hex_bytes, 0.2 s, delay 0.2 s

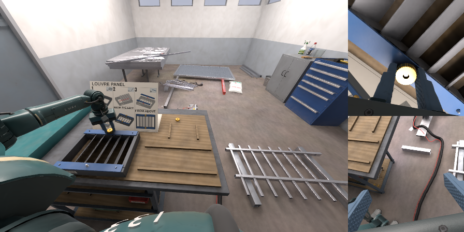R 473 250 89, -28 70 65, 93 4 36, 110. L -358 458 467, 0 100 0, -91 0 -42, 28. Base. Camera 538, 0 61 79, 100 0 0

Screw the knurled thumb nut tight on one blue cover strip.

8008008008008008000007FE7FF8048018019B3CB6800800800
